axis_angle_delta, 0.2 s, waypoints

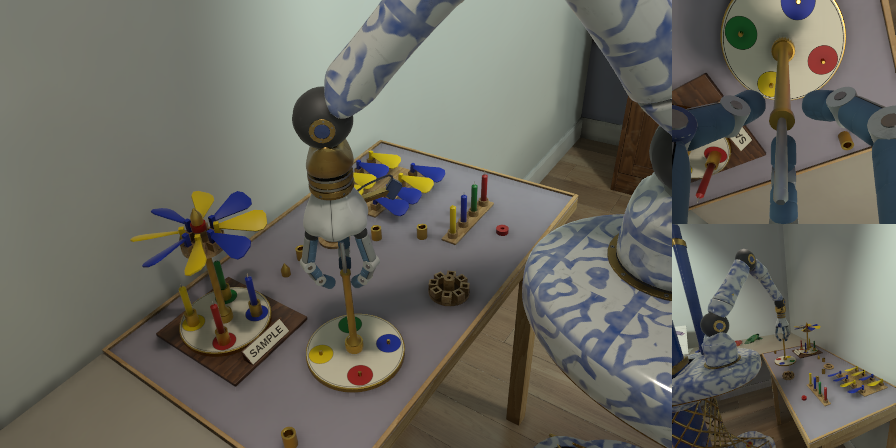R 402 280 173, 0 -1 -100, -65 76 -1, 28, tips 0 -22 147, 19 11 146, -19 11 147. Base. Camera -123 721 761, 62 -52 -59, -69 -71 -10

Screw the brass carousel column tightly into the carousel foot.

position: 0.0 -0.1 0.2; rotation: 0.00 0.00 1.00 28.0; index: 0.0 0.0 0.0; middle: 0.0 0.0 0.0
base: 0.0 0.0 0.0
